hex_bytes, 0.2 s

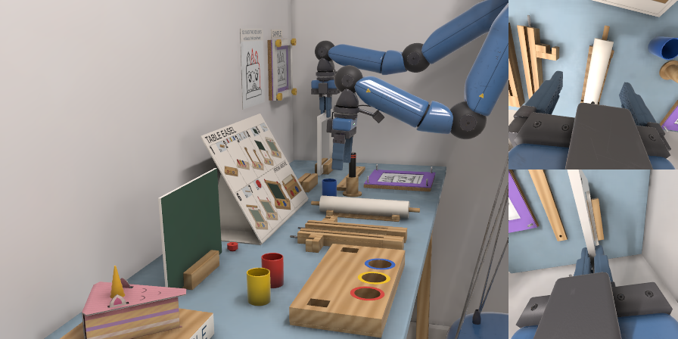R 251 293 2202, 0 100 0, -94 0 34, 9. L 229 350 1633, -8 100 2, 34 1 94, 94. Base. Camera 505, -1 22 98, 100 3 0

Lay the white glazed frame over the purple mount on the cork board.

7FF80674B800800800FFF800800800800800800000800800800
